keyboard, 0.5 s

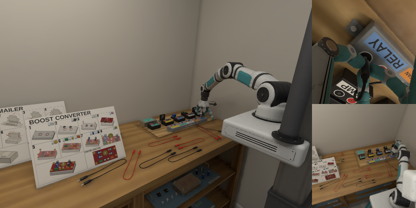R 438 515 1452, 0 100 8, -89 4 -46, 9, tips 0 -12 132, 101 -33 138, 7 11 133, -8 9 131, -102 -33 138. Base. Camera 570, 1 28 96, 100 -4 0

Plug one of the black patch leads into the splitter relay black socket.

> f5 w1 x9 thumb 0 9 -8 index -7 2 4 middle -5 -7 -8 ring 6 -7 -7 little 9 3 5
